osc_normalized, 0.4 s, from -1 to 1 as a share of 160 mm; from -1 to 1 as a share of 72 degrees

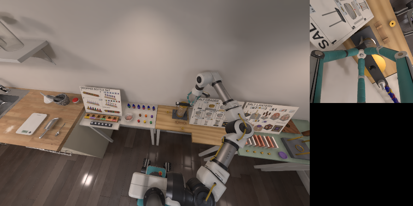R 648 -234 1107, 0 0 -100, -50 86 0, 14, tips 0 -13 198, 12 6 199, -12 7 199. Base. Camera 78 3 1874, 56 9 -82, 16 -99 0

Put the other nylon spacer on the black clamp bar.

[0.001, 0.002, -0.057, 0.000, 0.000, 0.000, 1.00, 0.000, 0.000, 0.000, -0.006, -0.003, -0.003, 0.007, -0.004, 0.000, 0.000, 0.000, 0.000]
